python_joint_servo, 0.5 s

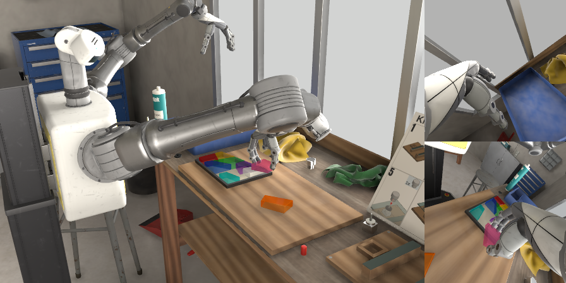R joints 105 64 -117 97 -23 53 87, 549 -136 87, 0 3 -100, -32 95 3, 43, tips 13 20 134, 26 80 135, 7 78 135, -11 47 60. L joints 81 76 -40 100 81 -93 41, 663 380 332, 0 0 -100, -100 0 0, 104, tips 9 10 133, 25 -112 135, 6 -113 135, -11 -113 131. Torso joints 530. Camera -117 -1180 688, 39 83 -39, 90 -44 -4
right.servo_j([1.832, 1.119, -2.034, 1.699, -0.405, 0.931, 1.526])
right.gripper.move(0.043)
right.move_thumb(0.013, 0.020, 0.134)
right.move_index(0.026, 0.080, 0.135)
right.move_middle(0.007, 0.078, 0.135)
right.move_ring(-0.011, 0.047, 0.060)
left.servo_j([1.415, 1.324, -0.702, 1.743, 1.407, -1.630, 0.715])
left.gripper.move(0.104)
left.move_thumb(0.009, 0.010, 0.133)
left.move_index(0.025, -0.112, 0.135)
left.move_middle(0.006, -0.113, 0.135)
left.move_ring(-0.011, -0.113, 0.131)
torso.move(0.530)

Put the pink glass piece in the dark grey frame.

right.servo_j([1.883, 1.139, -2.108, 2.002, -0.414, 0.477, 1.833])
right.gripper.move(0.028)
right.move_thumb(0.014, 0.041, 0.130)
right.move_index(0.025, 0.068, 0.133)
right.move_middle(0.007, 0.068, 0.133)
left.servo_j([1.412, 1.324, -0.703, 1.745, 1.404, -1.627, 0.716])
torso.move(0.531)
